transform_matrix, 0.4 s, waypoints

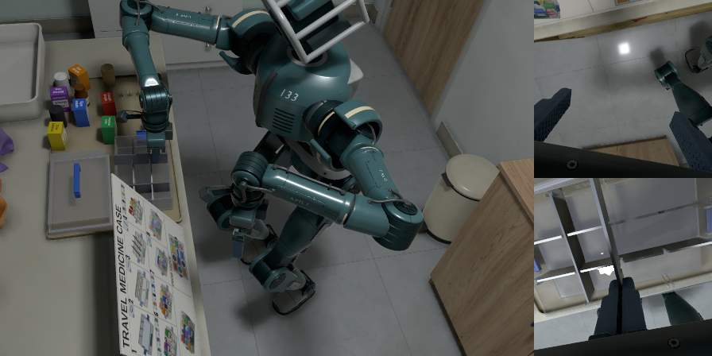R 404 -129 898, 5 -3 -100, -42 -91 1, 2. L 381 268 1022, 0 0 -100, -72 -69 0, 110. Base. Camera 783 780 2008, -42 -48 -77, -82 57 9
right matrix: 0.908 -0.417 0.048 0.404 -0.416 -0.909 -0.029 -0.129 0.056 0.006 -0.998 0.898; gripper: 0.002
left matrix: 0.693 -0.721 -0.001 0.381 -0.721 -0.693 0.002 0.268 -0.002 0.000 -1.000 1.022; gripper: 0.110
base: 0.000 0.000 0.000

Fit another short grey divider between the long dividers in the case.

right matrix: 0.908 -0.417 0.039 0.402 -0.417 -0.909 -0.020 -0.128 0.044 0.002 -0.999 0.886; gripper: 0.000
left matrix: 0.693 -0.721 -0.001 0.381 -0.721 -0.693 0.001 0.268 -0.002 0.000 -1.000 1.022
